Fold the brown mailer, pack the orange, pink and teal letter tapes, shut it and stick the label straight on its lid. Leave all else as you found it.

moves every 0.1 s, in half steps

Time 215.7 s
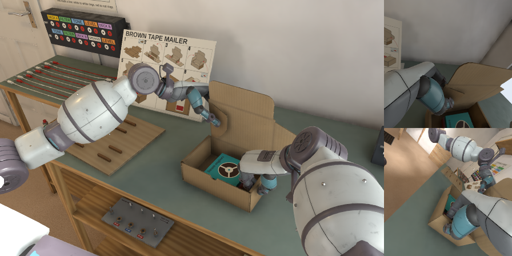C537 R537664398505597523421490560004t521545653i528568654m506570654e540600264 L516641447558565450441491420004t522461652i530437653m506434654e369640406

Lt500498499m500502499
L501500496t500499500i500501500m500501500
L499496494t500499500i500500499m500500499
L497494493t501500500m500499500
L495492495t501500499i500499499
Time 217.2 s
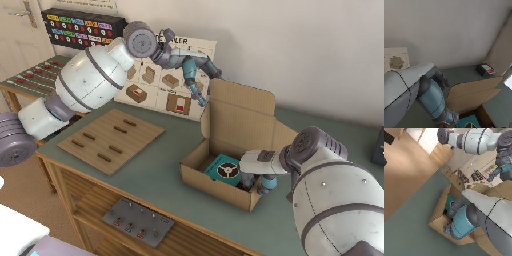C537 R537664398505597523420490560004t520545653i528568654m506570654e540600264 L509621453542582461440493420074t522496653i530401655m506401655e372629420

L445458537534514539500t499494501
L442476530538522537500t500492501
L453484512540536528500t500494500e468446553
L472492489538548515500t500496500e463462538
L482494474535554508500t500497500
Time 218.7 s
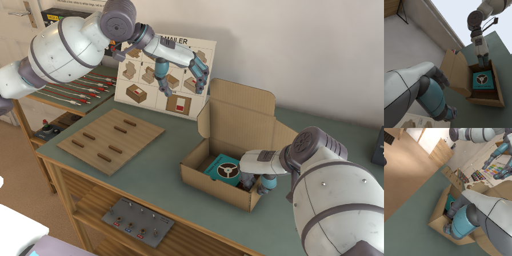C537 R537664398505597523420490560004t520545653i528568654m506570654e540600264 L491614447510598518400510502065t522485653i530399655m506400654e355607441

hold
hold
Rt503515495i501490496m500495498 L497530469500526500500t499497500i500503500m500503500
R502512500t500501500i500499500m500499500 L491556437502550498500t499495500i500505500m500505500
Rt500499500i499500500m500501500 L485570424502558498500m500505500
R502510500t500499500i499500500 L487566426502556498500t500496500i500505500m500505500
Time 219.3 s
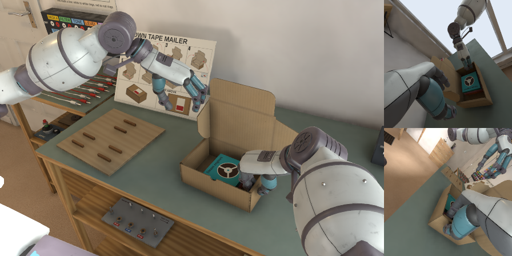C537 R537665398505597523420490560007t520544653i528570655m506571655e540600264 L489624436515597516405510530057t521481653i530404655m506404654e351610440

R502504500i500500499m500501499 L493570440500548498500t500496500i500506500m500505500
R500492498t500499500i500501500 L498576457500538498500t500496500i500506500m500505500
R495462495t500495500i500505500m500505500 L501584482498522500500t500496500i500506500m500505500
R493430493500496500500t501491500i501511499m500509500 L506588501498508500500t500496500i500506500m500505500
R505410495504486501500t501489500i501513500m500511501 L506580509t500496500i500506500m500505500
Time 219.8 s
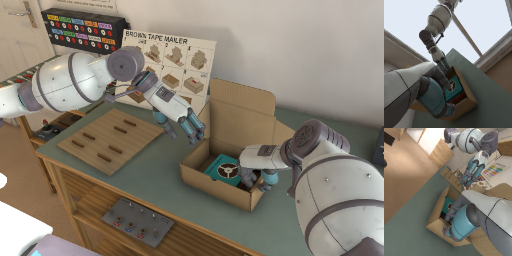C537 R536657397505597523420490559017t520538653i528575654m506577654e541597263 L489644427521597511418511556043t521476653i530413655m506412654e348616435

R518408501506474501500t501489500i501512500m500511500 L506570509t500495500i500506500m500505500
R540406513508456501500t500490500i501510500m500510500 L506554509t500495500i500506500m500505500
R557402523509442504500t500490500i501510500m500510500 L505542507t500495500i500506500m500505500
R564402530511436504500t500489500i501511500m500511500e518480611 L505538507t500495500i500506500m500505500
R565406536512436502500t500489500i500510500m500510500e518472625 L505536507t500495500i500506500m500505500
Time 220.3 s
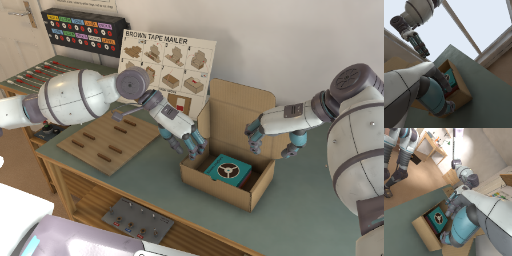C537 R547630400491594532403484520052t521522653i530594654m506594654e546592278 L490658429521597511418511556027t521469654i530422655m506420654e348620432

R554426548510450502500t500493500e509472630 L503536505t500495500i500506500m500505500
R540454562504468501500i500503500e500476624 L501534504t500495500i500506500m500505500
R527484566500484498500e494482603 L501518504t500494500i500507500m500505500
R516510558e490492577 Lt500494500i500502500m500505500
R506532536e491504541 Lt500494500i500501499m500505500
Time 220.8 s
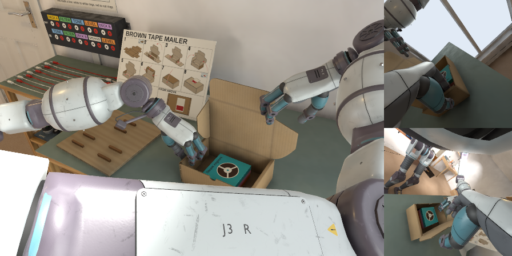C537 R556620415480592533402482492065t521515653i530600654m506601654e545587306 L491664430521597511418511556011t522460654i530429656m506427655e349622430

R501540514e494510513 Lt500494500m500505500
R498546502500502500500 Lt500494500m500500499
R496540499500504500500 Lt500494498i500505499m500503499
R498526502 L500502500t502483494i500512496m500507497
R498516500 Lt503474489i499519493m500511495
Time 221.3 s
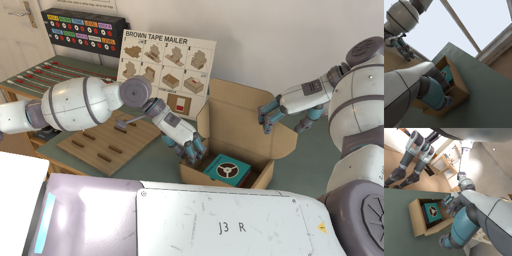C537 R556630417481592533402482494065t521515653i530600654m506601654e544590308 L491664430521597511418511556005t522456653i530431655m506429655e349622430

Lt503471488i499519492m500511495
Lt503470488i499520492m501512495
Lt504471488i500519492
hold
Lt504470488
hold
L498500498
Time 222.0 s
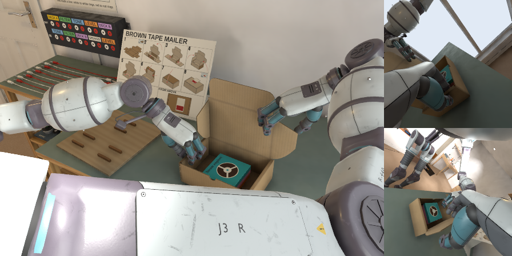C537 R556631417482592533402483494065t521515653i530600654m506601654e544590307 L491664430521597511418511556003t521455653i529432654m506431655e349622430

R500502502
L498498500
hold
hold
hold
R488502498500522500500 L498504500
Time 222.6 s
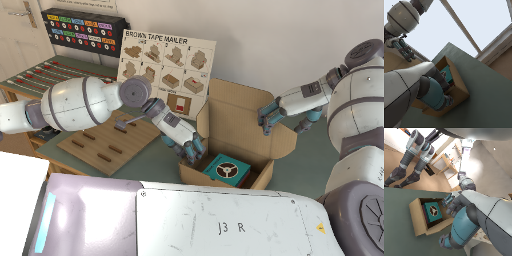C537 R556631417482592533402483494065t521515653i530600654m506601654e544590308 L491664430521597511418511556003t521455653i529432654m506431655e349622430

R474504497502544500500 L498508502500502500500
R471504493504554499500 L496510501
R474500489508554499500e501516392 L496514501
R474500489510552500500e499508392
R473500491510552500500t501501500e499504396
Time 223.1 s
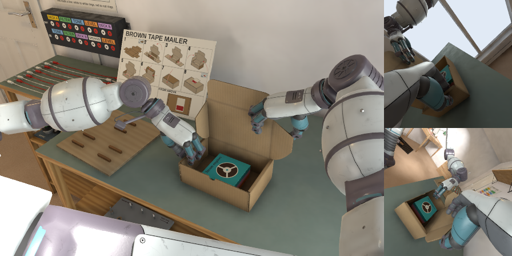C537 R550632416501592540409484537066t520514653i530600654m506600654e544595283 L491664430522597511418512557003t521455653i529432654m506431655e348622430

R468500496511554498500 L498514502
R464500499511552496500t503502500
R456498506513546494500m499501500
R451498513513536494500m499502501
R448498519511522494500t503503501m499502501
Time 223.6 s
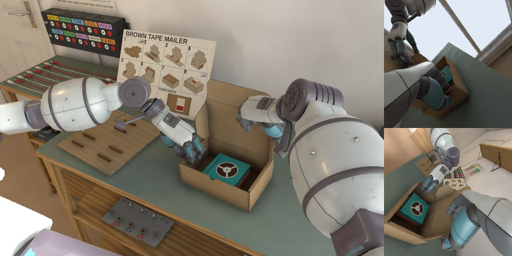C537 R541632416524588542432484571066t521514653i530600654m506600654e543594266 L491664430522597511418512556003t521455653i529432654m506431655e348622430

R447498525509506496500
R452500532507490497500m500500499
R459502535502476498500t502504500
R472502533500464500500m500499500
R482500533500456502500t501505499
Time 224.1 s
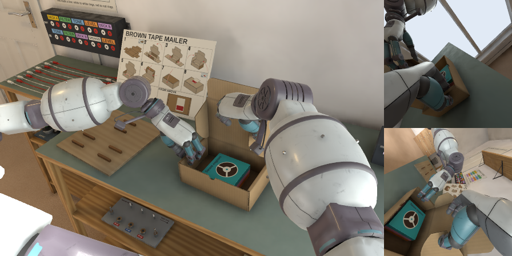C537 R530632423520585548423483562066t523514654i530600654m506601654e542598273 L491664430522597511418512556003t521455653i529432654m506431655e348622430

R494500535500454502500
R501500537500458500500
R507500530500470500500t499502500 L498514502500500502500
R506500521500482500500t498502500
R504500511t498501500
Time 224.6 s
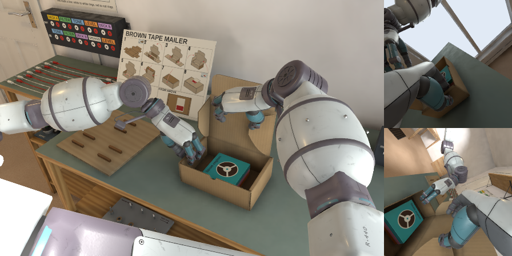C537 R528632431503585553408482534063t524517653i530600654m505600655e541601288 L491664431521597511418511556003t521455653i529432654m506431655e348622430

R502496502498498500500t497500500
R497480485498502500500
R491464472500504500500t497499500
R493458472500506500500t498499500
R495458481500508500500t498499500
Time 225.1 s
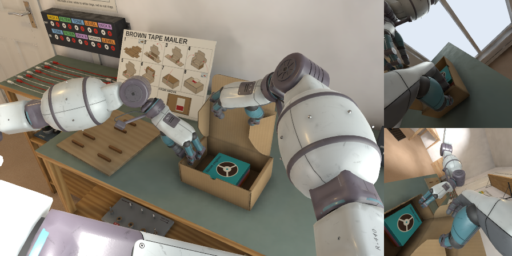C537 R527625427505585552408483536063t521517653i530600654m505600655e543598283 L491664431521597511418511556003t521455653i529432654m506431655e348622430

R500460490500508500500t499499500e512476480
R499468494500506502500t500499500e509478485
R501478496500504502500t501499500
R500490498t501499500
R502498500
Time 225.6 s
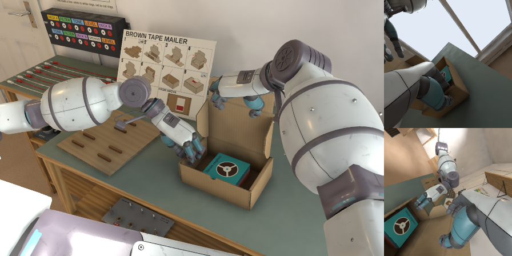C537 R527617424507585552410483541064t521516653i530600654m505600655e545594280 L491664431521597511418511556003t521455653i529432654m506431655e348622430

hold
hold
hold
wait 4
R534496480491526506500
R567492455479554513500
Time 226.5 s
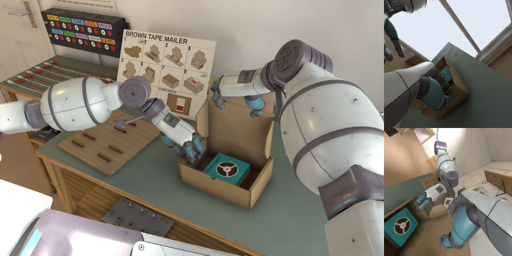C537 R529617423509587549414482548064t521516653i530600654m505600655e545592278 L491664431521597511418511556003t521455653i529432655m506431655e348622430

R582488442475564516500
R579490443475562516500
R578492451477562516500
R575496459479562516500
R565504477482562521500
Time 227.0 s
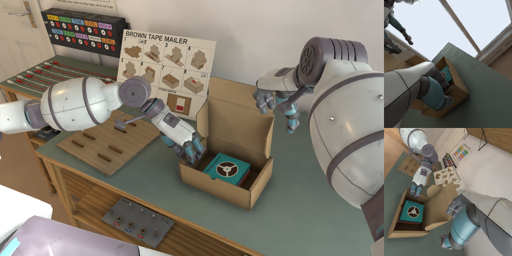C537 R551615407516597520459488590064t521516653i530600654m505600655e548581264 L491664431521597511418511556003t521455653i529432655m506431655e348622430

R555510498485562526500
R548516513489562528500
R545520518489562526500
R543522520491562527500e501510529
R541524520493560529500
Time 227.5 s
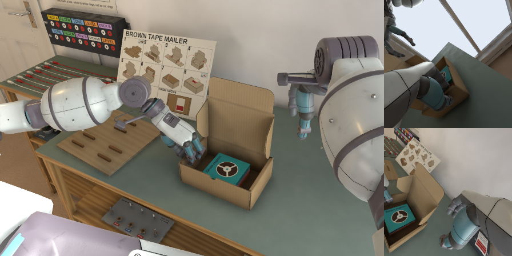C537 R563619408496600505518496598064t521516653i530600654m505600655e549582269 L491664431521597511418511556003t521455653i529432655m506431655e348622430

R540534517494556531500
R531548518498548532500
R515570517504536535500
R499582518510524534500
R478570522511514526500
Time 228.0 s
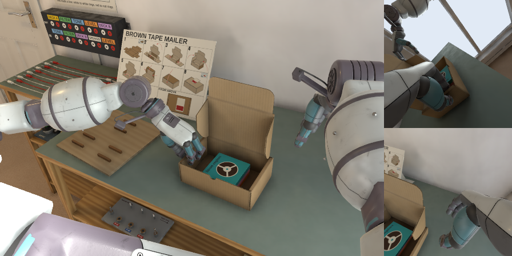C537 R568633413467594512553508584064t521516653i530600654m505600655e546591273 L491664431521597511418511556003t521455653i529432655m506431655e348622430

R462546528511508520500
R454528530511504516500
R452524528511502516500
R457518525515502519500e488524500
R466514520516502523500
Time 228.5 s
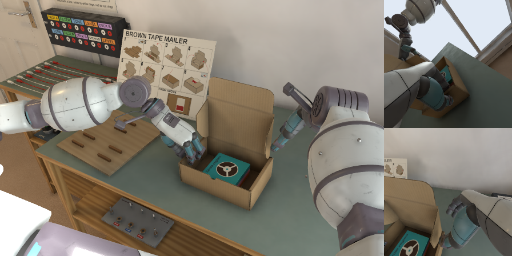C537 R556641420452585523555509583064t521516653i530600654m505600655e542599274 L491664431521597511418511556003t521455653i529432655m506431655e348622430

R472508517518502526500
R476506518516502525500
R478506518515502521500
R483504517511502518500
R488504512508502512500
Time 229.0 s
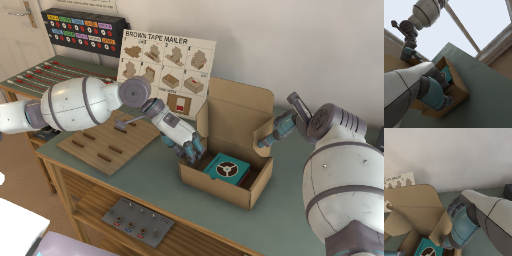C537 R549641425437569534555509583064t521516653i530600654m505600655e537606275 L491664431521597511418511556003t521455653i529432655m506431655e348622430

R494502509505502507500t501499500
hold
R500502502t502500500
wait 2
R498502502i500498500m500498500
R497502504t500501500i500495500m500494500 Lt504472488i500520491m500511494
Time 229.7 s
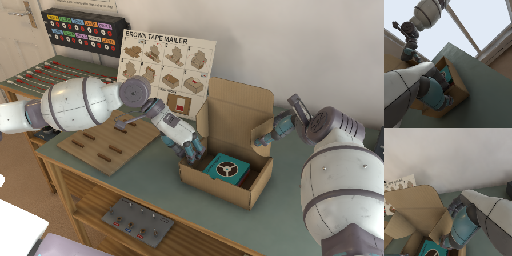C537 R548641426435567536555509583065t521515653i530600654m505600655e536608275 L491664431521597511418511556003t521455653i529432655m506431655e348622430

R497502504i500491500m500491500
R497500506i500490500m500490500
R495500505i500489500m500490500
R495502503502500502500t501500500i500489500m500489500
R495502503i500489500m500489500
